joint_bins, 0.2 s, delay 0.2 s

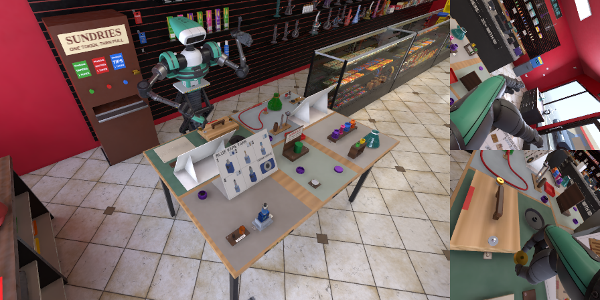R joints 58 65 -72 97 99 -48 -43, 474 -233 124, 1 -1 -100, 46 89 0, 13, tips 15 26 124, 16 66 126, 6 43 65, -10 41 59, -22 41 53. L joints 58 29 3 132 44 -88 121, 449 179 688, 56 -82 14, -83 -53 18, 96, tips 15 12 123, 21 -106 124, 4 -106 125, -13 -107 122, -28 -104 102. Torso joints 332. Base. Camera 1751 -943 1136, -62 45 -65, 60 80 -2

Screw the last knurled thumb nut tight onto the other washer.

122 119 126 120 128 129 114 0 128 128 128 128 128 128 128 128 128 128 128 128 128 128 128 128 128 128 128 128 128 128 255 128 128 128 128 128 128 128 128 128 128 128 128 128 128 128 128 128 128 128
